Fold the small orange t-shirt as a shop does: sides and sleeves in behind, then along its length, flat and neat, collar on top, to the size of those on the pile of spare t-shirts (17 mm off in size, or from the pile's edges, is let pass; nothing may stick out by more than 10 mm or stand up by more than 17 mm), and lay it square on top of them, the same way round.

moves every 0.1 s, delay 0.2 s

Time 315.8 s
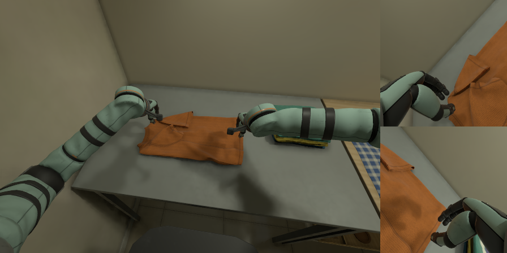C552 R545629344500600500506500600023t513522604i518556606m503558606e606558287 L463626358500600501493501400018t513475604i518444605m503444605e408604285 E508546

R494505476500498500500t500502500i500497500m500499500 L490508478499488500500t501491497i500505499m500504499
R494508476500498500500t501512496i499492497m500495498 L490510477499488500500t500502501i500498501m500500501
R495509478499498500500t500502500i500499500m500496500 L490511476500487501500t500495498i500503499m500503499
R496512482499498500500t500505499i500496499m500498500e501508498 L491513478500487501500t499508503i500497502m500500501
R497513487500498500500t499494502i500504502m500501501e499508499 L492515481500488500500t499500500i500501500m500501500
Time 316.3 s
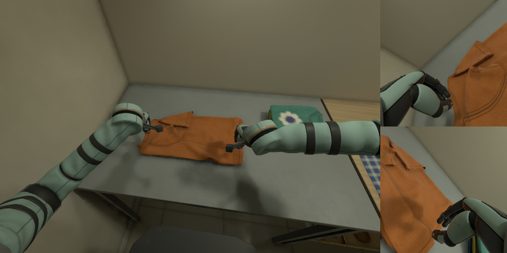C552 R542632332500600500502500600007t514531603i517548604m503553604e608562285 L457631346500600500517500402005t514467602i517450604m503448605e408611275 E508546

R498514492t500501500i500499500m500499500e498510499 L495517487500491500500t500493498i500505499m500502499
R499515496t501513495i499491496m500495498e498511499 L498516493500494501500t500501500i500501500m501500500
R500515498t500500501i500499500m500500501e498510499 L499516496t500505502i500499501m500500501
R500513498t501507498i500496499m500498500 L500514498499499500500
R500509499t499492502i501506502m500502501 L500509499
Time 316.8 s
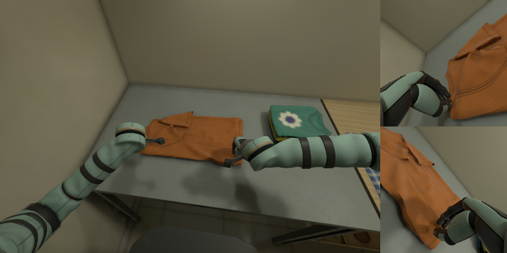C551 R541641327500600500500500600000t514535602i517545603m503550604e607567284 L454640339499600501534501406003t513466602i518452604m504449604e408615268 E508546

R500506499t499494502 L500506499
Rt499493502 L500502499
hold
hold
L500499499
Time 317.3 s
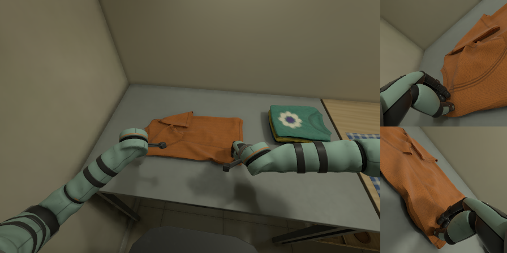C551 R541645327500600500500500600010t512528604i518550605m503551605e606570284 L454645339499600500535500406010t513472605i518450605m503449606e408615267 E508546

hold
R500500499 L500500499
R500502499 L500502499
R500503499 L500504499
R500503499 L500505499
L500503499
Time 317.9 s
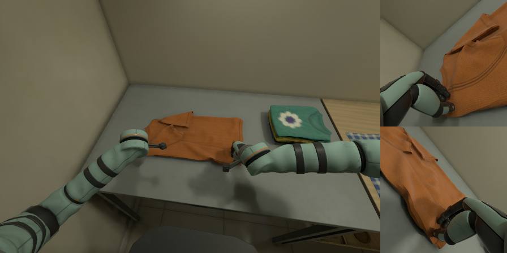C551 R541646327500600500500500600010t512528604i518550605m503551605e606571284 L454646339500600500535500406010t513472605i518450605m503449606e408615267 E508546

L500500499
L500499499
L500500499
R500500499
hold
Rm500500501 Lt500500499
